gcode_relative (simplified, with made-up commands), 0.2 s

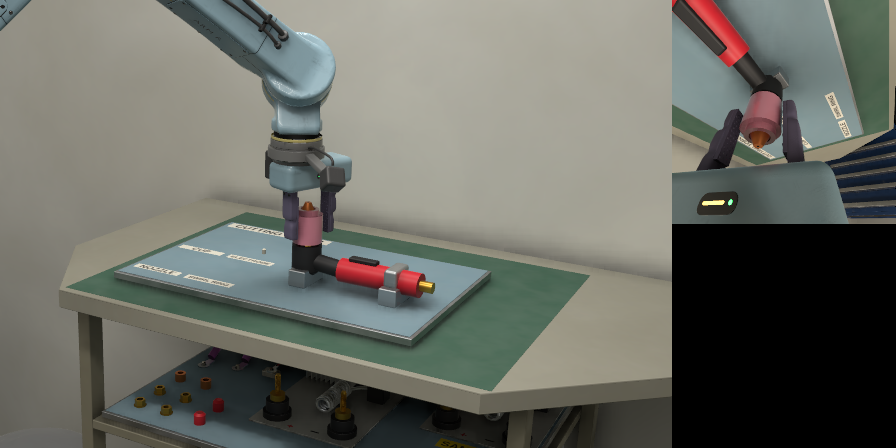R 449 -397 88, 1 -1 -100, -94 35 -1, 48. Camera -591 -971 443, 86 43 -28, 45 -89 4

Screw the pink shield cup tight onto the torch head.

G91 G1 X1.9 Y-1.6 Z0.3 A0.0 B0.0 C2.7 S43.5
